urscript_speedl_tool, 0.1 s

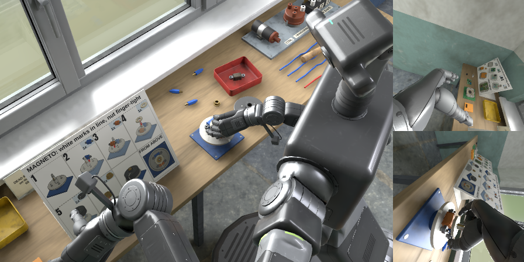R 55 1158 846, -45 65 61, -80 1 -60, 44, tips 15 6 124, 15 87 125, 6 44 74, -10 40 63, -22 40 57. L -274 775 293, -66 65 38, 38 -14 91, 96, tips 15 12 123, 21 -106 124, 4 -106 125, -13 -107 122, -28 -104 102. Base. Camera 1237, -1 81 58, 100 2 0

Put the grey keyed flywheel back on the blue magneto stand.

speedl(in_tool([-0.091, -0.002, -0.082, 0.00, 0.00, 0.00]), a=5) # right
rq_move(138) # right
set_thumb([0.000, 0.000, 0.000]) # right
set_index([0.000, 0.000, 0.000]) # right
set_middle([0.000, 0.000, 0.000]) # right
set_ring([0.000, 0.000, 0.010]) # right
set_little([0.000, 0.000, 0.000]) # right
speedl(in_tool([0.000, 0.000, 0.000, 0.00, 0.00, 0.00]), a=5) # left
rq_move(0) # left
set_thumb([0.000, 0.000, 0.000]) # left
set_index([0.000, 0.000, 0.000]) # left
set_middle([0.000, 0.000, 0.000]) # left
set_ring([0.000, 0.000, 0.000]) # left
set_little([0.000, 0.000, 0.000]) # left
set_base([0.000, 0.000, 0.00])
